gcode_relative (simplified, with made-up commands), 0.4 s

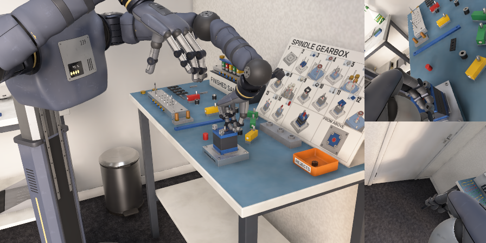R 560 -183 383, 0 0 -100, 100 0 0, 96, tips 15 -12 123, 21 106 124, 4 106 125, -13 107 122, -28 104 102. L 534 198 107, -1 0 -100, 89 -46 -1, 7, tips 14 -35 124, 24 -58 125, 5 -57 124, -10 -43 56, -22 -42 51. Base. Camera 939 -806 575, -47 80 -38, 87 49 -5

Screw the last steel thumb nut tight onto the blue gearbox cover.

T2 G91 G1 X-0.1 Y0.0 Z3.0 A-0.2 B-0.3 C25.0 S13.3
T2 M100 (thumb) 1.1 9.4 2.2
T2 M100 (index) 0.4 -4.9 0.7
T2 M100 (middle) 0.0 -5.1 1.4
